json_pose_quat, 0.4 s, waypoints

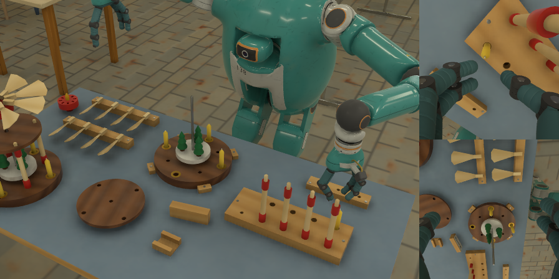R 471 -310 1140, -1 4 -100, -100 -5 0, 115, tips 0 -67 146, 12 65 146, -12 65 147. L 507 431 901, -3 2 -100, 70 -71 -3, 25, tips 0 22 146, 12 -21 146, -12 -21 146. Base. Camera 1420 624 1709, -68 -43 -59, -53 85 0
{"right": {"position": [0.471, -0.310, 1.140], "rotation": [0.012, -0.723, 0.691, 0.015], "gripper": 0.115, "thumb": [0.000, -0.067, 0.146], "index": [0.012, 0.065, 0.146], "middle": [-0.012, 0.065, 0.147]}, "left": {"position": [0.507, 0.431, 0.901], "rotation": [0.014, -0.925, -0.379, 0.009], "gripper": 0.025, "thumb": [0.000, 0.022, 0.146], "index": [0.012, -0.021, 0.146], "middle": [-0.012, -0.021, 0.146]}, "base": [0.000, 0.000, 0.000]}

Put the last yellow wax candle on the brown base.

{"right": {"position": [0.471, -0.311, 1.141], "gripper": 0.116, "thumb": [0.000, -0.068, 0.146], "middle": [-0.012, 0.065, 0.146]}, "left": {"position": [0.510, 0.441, 0.877], "rotation": [0.026, -0.914, -0.404, 0.018], "middle": [-0.012, -0.020, 0.146]}}
